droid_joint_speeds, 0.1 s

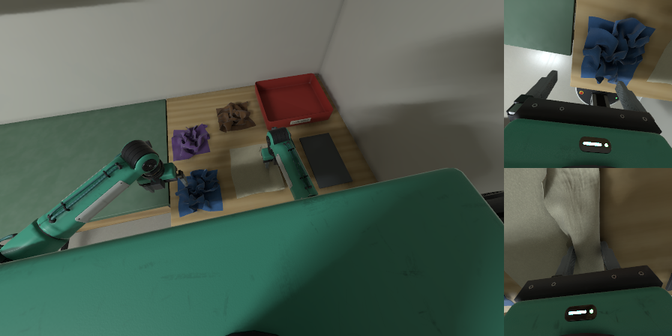R joints 10 0 -7 83 1 -92 7, 528 -203 16, 0 0 -100, -1 -100 0, 46. L joints 27 43 -52 114 47 -95 54, 450 224 160, 0 1 -100, 0 -100 -1, 110. Torso joints 840. Base. Head -12 62. Camera 117 -12 832, 45 -10 -89, -21 -98 0

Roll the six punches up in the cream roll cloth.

[0.00, 0.02, 0.01, 0.00, 0.00, 0.00, -0.02, 0.62, 0.00, 0.00, 0.00, 0.00, 0.00, 0.00, 0.00, 0.00, 0.000, 0.000, 0.000, 0.00, 0.00, 0.00]
